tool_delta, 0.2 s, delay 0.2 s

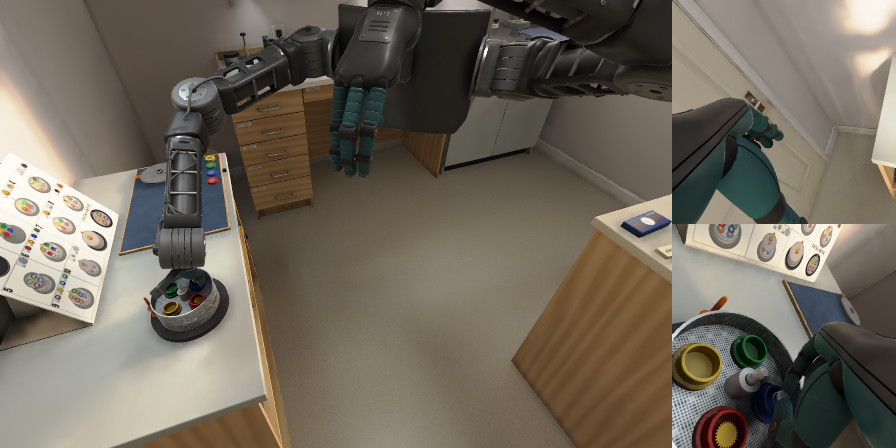R -352 611 506, 14 97 19, -79 -1 62, 2, tips 18 34 106, 19 58 108, 6 44 68, -10 41 61. L 23 199 378, 0 100 0, 42 0 91, 96, tips 15 12 123, 21 -106 124, 4 -106 125, -13 -107 122. Base. Camera 1537, -3 67 75, 100 4 0

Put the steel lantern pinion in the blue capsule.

R501500505500500501498t500501499i500498499m500500500r500500501 L500500500 B500500500
